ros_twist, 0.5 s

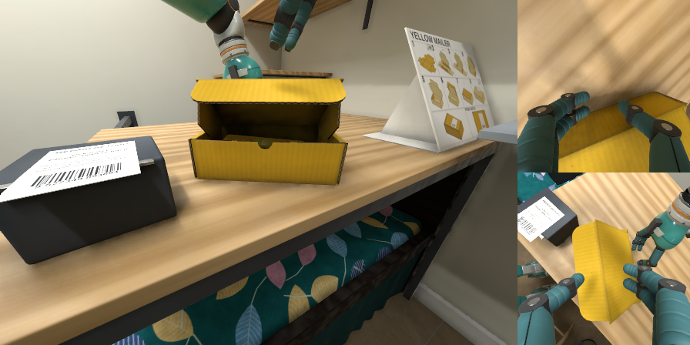R 465 -29 1037, 26 38 -89, 96 -19 20, 55, tips 0 -37 145, 12 35 147, -12 35 146. L 627 3 891, -9 -30 -95, -29 -90 32, 40, tips 0 29 146, 12 -28 146, -12 -28 147. Base. Head 0 25. Camera 192 0 976, 91 0 -42, 0 -100 0

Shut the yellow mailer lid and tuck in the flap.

right_twist: {linear: {x: -0.010, y: 0.014, z: -0.035}, angular: {x: -0.02, y: -0.04, z: 0.16}}
right_gripper: {position: 0.055}
right_thumb: {thumb_x: 0.000, thumb_y: 0.000, thumb_z: 0.000}
right_index: {index_x: 0.000, index_y: 0.000, index_z: 0.000}
right_middle: {middle_x: 0.000, middle_y: 0.000, middle_z: 0.000}
left_twist: {linear: {x: -0.006, y: 0.000, z: -0.006}, angular: {x: 0.00, y: 0.00, z: 0.00}}
left_gripper: {position: 0.040}
left_thumb: {thumb_x: 0.000, thumb_y: 0.000, thumb_z: 0.000}
left_index: {index_x: 0.000, index_y: 0.000, index_z: 0.000}
left_middle: {middle_x: 0.000, middle_y: 0.000, middle_z: 0.000}
cmd_vel: {linear: {x: 0.000, y: 0.000}, angular: {z: 0.000}}
head: {pan: 0.00, tilt: 0.00}
